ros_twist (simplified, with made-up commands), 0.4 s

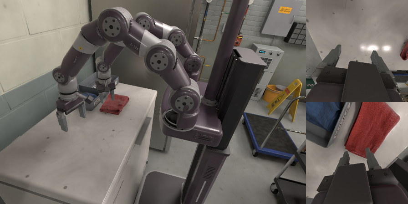R 478 -50 937, 0 -14 -99, -73 -68 10, 52. L 499 224 978, 0 0 -100, -17 -99 0, 94. Base. Camera 82 728 1484, 14 -83 -54, -97 -23 10

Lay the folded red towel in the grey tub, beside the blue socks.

right_twist: {linear: {x: -0.035, y: 0.010, z: -0.023}, angular: {x: -0.09, y: 0.21, z: 1.19}}
right_gripper: {position: 0.055}
left_twist: {linear: {x: 0.000, y: 0.000, z: 0.000}, angular: {x: 0.00, y: 0.00, z: 0.00}}
left_gripper: {position: 0.094}
cmd_vel: {linear: {x: 0.000, y: 0.000}, angular: {z: 0.000}}
